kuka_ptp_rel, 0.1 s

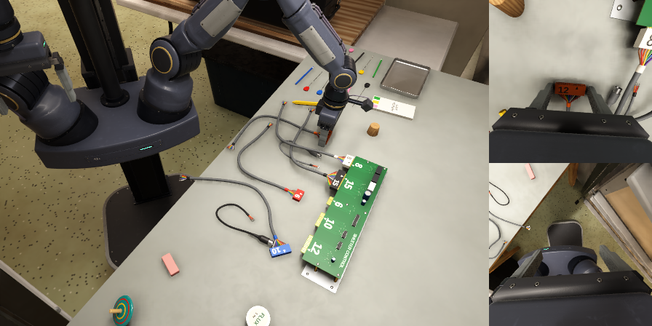R joints -56 4 -16 99 -14 91 41, 307 -94 334, 0 0 -100, 0 -100 0, 110. L joints 39 30 -26 92 5 43 -19, 288 590 13, 0 0 -100, 69 -72 0, 66. Torso joints 528. Camera 911 113 739, -62 21 -76, 32 95 0

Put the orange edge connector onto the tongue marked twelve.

L: PTP_REL {A1 0.01, A2 -0.06, A3 -0.01, A4 0.12, A5 -0.01, A6 -0.05, A7 -0.02}
L: GRIP(26.3)
